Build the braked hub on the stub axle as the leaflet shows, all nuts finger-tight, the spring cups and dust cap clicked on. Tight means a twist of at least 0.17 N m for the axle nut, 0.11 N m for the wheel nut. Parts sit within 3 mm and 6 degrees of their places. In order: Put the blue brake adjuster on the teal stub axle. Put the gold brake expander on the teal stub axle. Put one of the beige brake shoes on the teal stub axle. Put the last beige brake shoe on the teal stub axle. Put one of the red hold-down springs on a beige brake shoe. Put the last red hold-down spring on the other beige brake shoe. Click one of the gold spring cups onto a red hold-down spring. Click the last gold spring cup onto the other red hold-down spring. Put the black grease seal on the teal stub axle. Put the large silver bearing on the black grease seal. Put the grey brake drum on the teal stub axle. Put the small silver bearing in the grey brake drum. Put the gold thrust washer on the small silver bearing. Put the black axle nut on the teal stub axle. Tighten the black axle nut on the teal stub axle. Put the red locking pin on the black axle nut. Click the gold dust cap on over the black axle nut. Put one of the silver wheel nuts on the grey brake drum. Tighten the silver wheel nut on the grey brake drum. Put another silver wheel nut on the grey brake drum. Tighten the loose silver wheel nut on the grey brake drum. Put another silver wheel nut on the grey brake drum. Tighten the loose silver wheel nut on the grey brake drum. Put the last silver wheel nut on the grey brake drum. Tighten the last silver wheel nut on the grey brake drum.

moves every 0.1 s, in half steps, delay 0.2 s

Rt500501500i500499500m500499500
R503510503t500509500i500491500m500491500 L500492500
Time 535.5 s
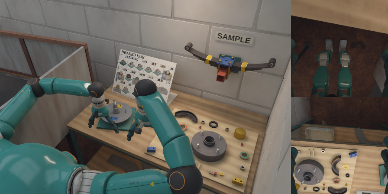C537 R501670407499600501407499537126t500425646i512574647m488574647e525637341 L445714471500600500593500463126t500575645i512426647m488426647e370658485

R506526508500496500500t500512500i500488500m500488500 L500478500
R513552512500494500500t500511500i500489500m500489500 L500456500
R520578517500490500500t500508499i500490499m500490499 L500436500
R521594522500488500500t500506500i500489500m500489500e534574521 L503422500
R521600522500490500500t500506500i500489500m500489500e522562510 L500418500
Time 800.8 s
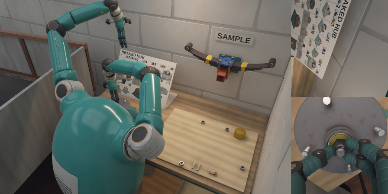C537 R451714526500600500537500407013t500484645i512516646m488513645e505643476 L475639586526587542519453586126t500586638i512415640m488414639e393608534

R503498499500532500500
R503498499500524500500
R503498499500510500500
hold
hold
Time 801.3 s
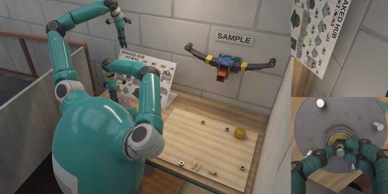C537 R451714526500600500523500403013t500484645i512516646m488513645e505642476 L475639586526587542519453586126t500586638i512415640m488414639e393608534

R503498499500520500500
R503498499500534500500
R503498499500526500500
hold
hold
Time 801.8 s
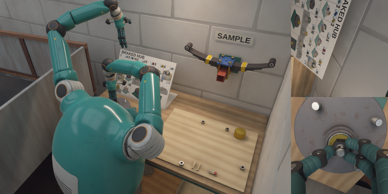C537 R451714527500600500509500400013t500484645i512516646m488513645e505642476 L475639586526587542519453586126t500586638i512415640m488414639e393608534

Rt500524487i500479491m500486494
R504498498500500500500t500509497i500493498m500495499
Rt500499500i500501500m500501500
R503498499500502500500t500498500i500502500m500502500
Rt500498500i500503500m500503500
R503496499t500497500i500504500m500504500
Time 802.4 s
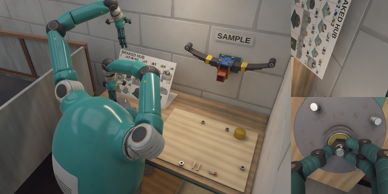C537 R451714526500600500507500400017t500482646i512518647m488514646e505642475 L475639586526587542519453586126t500586638i512415640m488414639e393608534

R501482498t500494499i500506500m500509500
R501462498t500494500m500508501
R502434497t500496500
R509418492500494500500t500499500
R541442473500480500500
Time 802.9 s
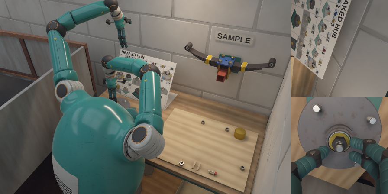C537 R452708526500600500506500400031t500475645i512524647m488523646e505639475 L475639586526587542519453586126t500586638i512415640m488414639e393608534

R570480453500466500500
R588506442499460502500
R592518439500458500500
R589524440498458499500
R588526442498458499500
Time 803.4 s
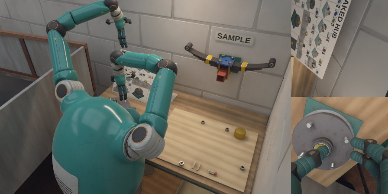C537 R467700516500600501531501405033t500475645i512524647m488524647e522631469 L475639586526587542519453586126t500586638i512415640m488414639e393608534

R588526442498458499500e589508452
R589526440498456499500e584508444
R590524438498456499500
R589524440498458499500
R589526440498460499500
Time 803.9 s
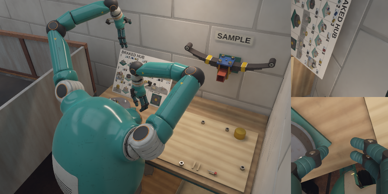C537 R492706499500600501567501426033t500475645i512524647m488524647e549633456 L475639586526587542519453586126t500586638i512415640m488414639e393608534

R589524440498458499500
R588524437498456499500
R585524435498458499500
R581524433498458499500e547512405
R581524431498458499500e540510401
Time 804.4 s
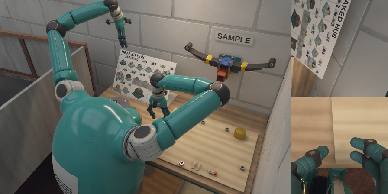C537 R516713482500600501591501458033t500475645i512524647m488524647e569639435 L475639586526587542519453586126t500586638i512415640m488414639e393608534

R578524427498456499500e535512393
R576526423498456499500e525514390
R576524423498458499500e514508386
R573524424500458500500e505506386
R573526424500456500500e496506385
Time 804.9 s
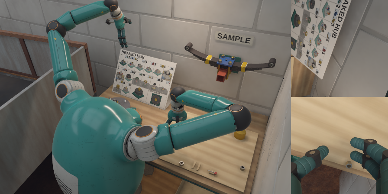C537 R537720462500600500600500497033t500475645i512524647m488524647e579643406 L475639586526587542519452586126t500586638i512415640m488414639e393608534

R574526422498456499500e487504389
R576520423498458499500e478496393
R574524422497458501500e473494402
R574526422500456500500
R575524425500456500500
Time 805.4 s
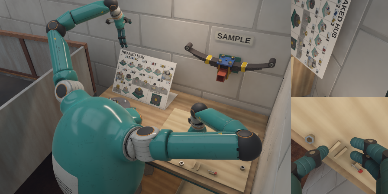C537 R557726441500600500593500536033t500475645i512524647m488524647e577644375 L475639586526587542519453586126t500586638i512415640m488414639e393608534

R573524424498458499500
R567520430498460499500
R552516444500468500500
R534512464500478500500
R519506483
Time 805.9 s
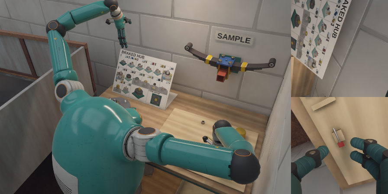C537 R576733421500600500574500568033t500475645i512524647m488524647e568642355 L475639586526587542519453586126t500586638i512415640m488414639e393608534

hold
R500500500
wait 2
Rt500493503i500507502m500507502
Rt500477505i500523504m500523504
Rt500463503i500534503m500535503
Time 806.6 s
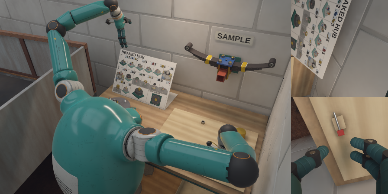C537 R580734418500600500569500573033t500475645i512524647m488524647e566642352 L475639586526587542519453586126t500586638i512415640m488414639e393608534

Rt500460498i500541498m500541498
Rt500471496i500530496m500529496
Rt500484496m500517496
hold
hold
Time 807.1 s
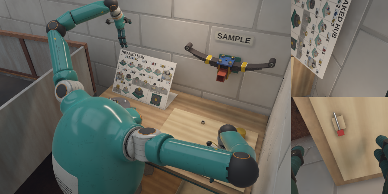C537 R580734418500600500569500573120t500431648i512568649m488568649e566642352 L475639586526587542519453586126t500586638i512415640m488414639e393608534

R500500500500498500500t500504499i500496499m500497499
Rt500512500i500488500m500488500
hold
Rt500510500i500489500m500489500
R499504502t500507499i500490499m500489499
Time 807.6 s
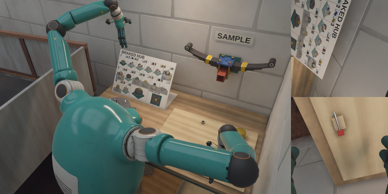C537 R580734418500600500568500573121t500430646i512568647m488569647e566642352 L475639586526587542519453586126t500586638i512415640m488414639e393608534

R499508502t500506499i500490499m500489499
R498510503t500505500i500489500m500489500
R498508503t500507500i500488497m500487496
R498508503t500508500i500487494m500487493
R498510503t500508500i500487488m500486487
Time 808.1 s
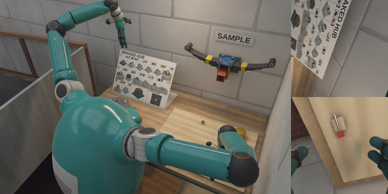C537 R579735418500600500568500573091t500443645i512552646m488551646e566642353 L475639586526587542519453586126t500586638i512415640m488414639e393608534

R499510502t500508499i500487487m500488488
R499510502t500509495i500489490m500489491
R498510503t500509491i500490495m500490496
R498510503t500510488i500491499m500490499
R498510503t500512489i500488500m500488500
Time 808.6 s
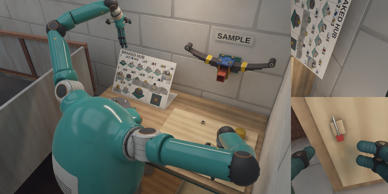C537 R579738419500600500568500573058t500455644i512530632m488530632e568643354 L475639586526587542519453586126t500586638i512415640m488414639e393608534

R498510503t500510492i500493500m500495500
R499514502t500508496i500494500m500495500
R499518502t500506499i500496500m500497500
R499522502t500505500
R500522500t500507500
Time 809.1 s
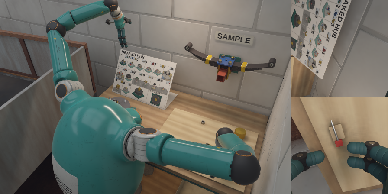C537 R578741420500600500568500573029t500471629i512518631m488518631e569645355 L475639586526587542519453586126t500586638i512415640m488414639e393608534

R500514500t500506500
Rt500506500
Rt500505500
Rt500502499i500498499m500498499
Rt500503500i500495500m500496500
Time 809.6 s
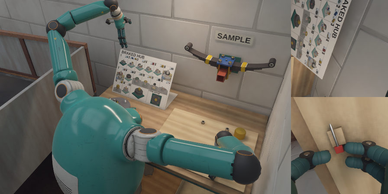C537 R578745420500600500568500573018t500480630i512515631m488515631e570646357 L475639586526587542519453586126t500586638i512415640m488414639e393608534

Rt500504500i500495500m500495500
Rt500504500i500495500m500495500
Rt500504500i500495500m500495500
Rt500504500i500495500m500495500
Rt500499500i500500499m500495500
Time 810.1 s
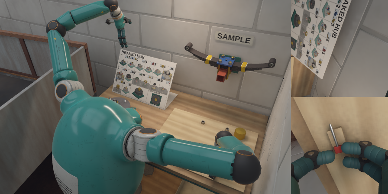C537 R578745420500600500568500573008t500486629i512510631m488511631e570646357 L475639586526587542519453586126t500586638i512415640m488414639e393608534

Rt500501498i500498498m500500499
Rt500503497i500496497m500500498
Rm500500499
Rt500504498
hold
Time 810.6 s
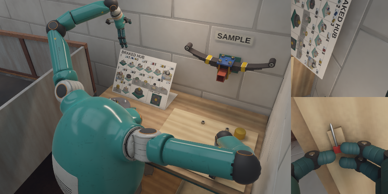C537 R578745420500600500568500573005t500486629i512509631m488507630e570646357 L475639586526587542519453586126t500586638i512415640m488414639e393608534

hold
R500492500
R499484502
R491478508
R478478519500498500500
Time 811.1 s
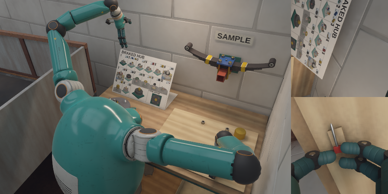C537 R578744420500600500568500573004t500487629i512510631m488506629e570646357 L475639586526587542519453586126t500586638i512415640m488414639e393608534

R456478542500496500500
R436478560500494500500e525504546
R425476568500492500500e529504562
R421474570500492500500
R420474572500492500500
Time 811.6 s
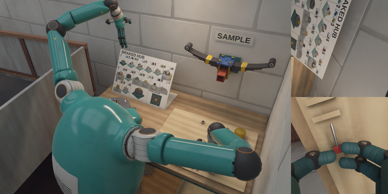C537 R569738428500600500566500575004t500487629i512510631m488506629e572646361 L475639586526587542519453586126t500586638i512415640m488414639e393608534

R420478572500492500500
R423476571500492500500
R420474572500490500500e514500609
R420474572500490500500e506496616
R421476570500492500500e496498617
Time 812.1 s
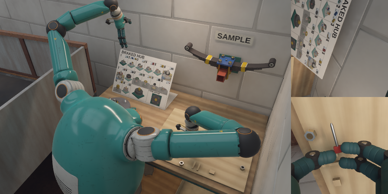C537 R548731448500600500560500580004t500487629i512510631m488506629e580649385 L475639586526587542519453586126t500586638i512415640m488414639e393608535

R421478570500492500500e487498617
R423474571502492501500
R420474572502492501500
R420476572500492500500
R420474572500492500500
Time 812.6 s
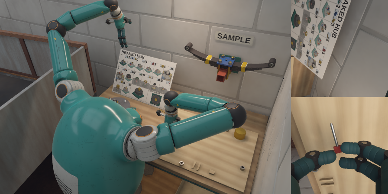C537 R526724467501600500553500585004t500487629i512510631m488506629e578647417 L475639586526587542519452586126t500586638i512415640m488414639e393608534

R420474572502492501500e444486595
R421474570502492501500e439484587
R421474570500492500500e433488582
R421476570500492500500e430492575
R421476570502492501500e425492568
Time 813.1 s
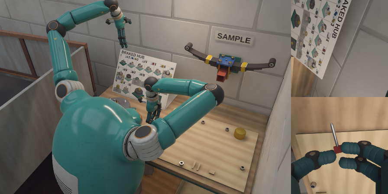C537 R505718487501600500547500588004t500487629i512510631m488506629e564645444 L475639586526587542519453586126t500586638i512415640m488414639e393608534

R421476570502492501500
R421472570502490501500
R419476569500492500500
R421476570502492501500
R425476568502492501500
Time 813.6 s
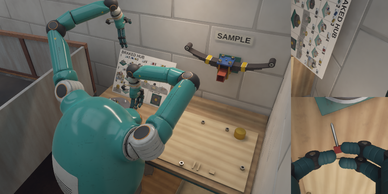C537 R483711506501600500540500592004t500487629i512510631m488506629e543643463 L475639586526587542519453586126t500586638i512415640m488414639e393608534

R430480564502492501500
R447498546
R472516525503498499500t500503499i500494497
R491514511
hold
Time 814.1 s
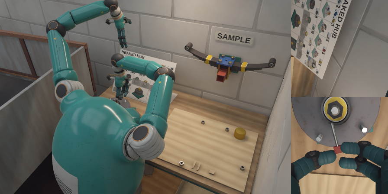C537 R464706523501600500533500594004t500487629i512510631m488506629e520644473 L475639586526587542519453586126t500586638i512415640m488414639e393608534

hold
hold
R505512498500498500500
R513522498
R512524500
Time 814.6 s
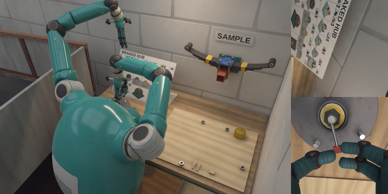C537 R463708525501600501533499594004t500486630i512509631m488506629e518645474 L475639586526587542519453586126t500586638i512415640m488414639e393608534

R507520499
R501518498
R500516500
R500512500
R500504500
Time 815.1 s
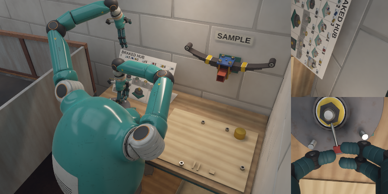C537 R465714524501600501532499595004t500486630i512509631m488506629e520647474 L475639586526587542519453586126t500586638i512415640m488414639e393608534

hold
hold
hold
hold
R497498501
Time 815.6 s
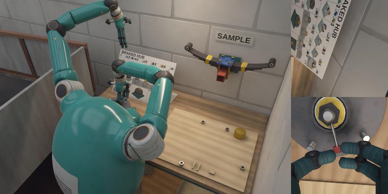C537 R465715524501600501532499595004t500486630i512509631m488506629e520648474 L475639586526587542519453586126t500586638i512415640m488414639e393608534

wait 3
R498500499
R496500500
R496498500
R493498501
hold
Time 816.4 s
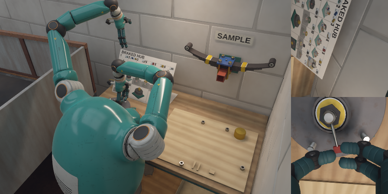C537 R464715524501600501532499595004t500486630i512509631m488506629e520648474 L475639586526587542519453586126t500586638i512415640m488414639e393608534

hold
hold
hold
R500500500500500504500
R503500499500500509500
R503502499501500510500
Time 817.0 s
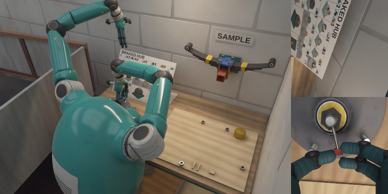C537 R463714524501600501532499595004t500486630i512509631m488506629e519648474 L475639586526587542519453586126t500586638i512415640m488414639e393608534

R504500500501500510500
R503500502501500510500
R502502501501498510500
hold
R500500500501500503500
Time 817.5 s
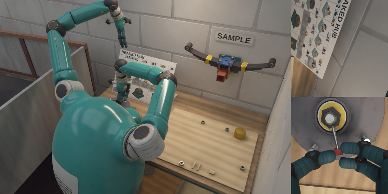C537 R464715524492600501532501595004t500486630i512509631m488506629e524650473 L475639586526587542519453586126t500586638i512415640m488414639e393608534

hold
Rt500504498i500496498
hold
R498500499
R496500500
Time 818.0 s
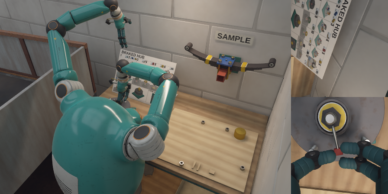C537 R464715524489599502532501595004t500486630i512509631m488506629e526651473 L475639586526587542519453586126t500586638i512415640m488414639e393608534

R496500500
R496500500
hold
hold
hold
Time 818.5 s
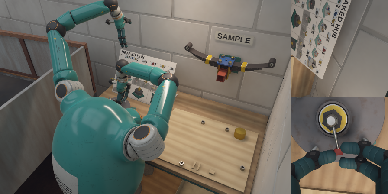C537 R463715524489599502532502595004t500487630i512510632m488506629e525651473 L475639586526587542519453586126t500586638i512415640m488414639e393608534

R497500501
R495500502
R492500502
R492498502
R489498503
R489500503
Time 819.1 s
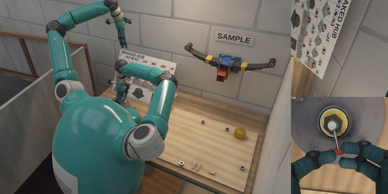C537 R461715525489599502532502595004t500487630i512510632m488506629e524651474 L475639586526587542519453586126t500586638i512415640m488414639e393608534

R487500502
R485500503
R485500503
R487500502
R490500501
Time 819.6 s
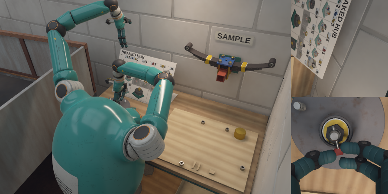C537 R458714525489599502532502595004t500487630i512510632m488506629e521651474 L475639586526587542519453586126t500586638i512415640m488414639e393608534

R495500502
R497500501
hold
hold
Rt500502499i500496498
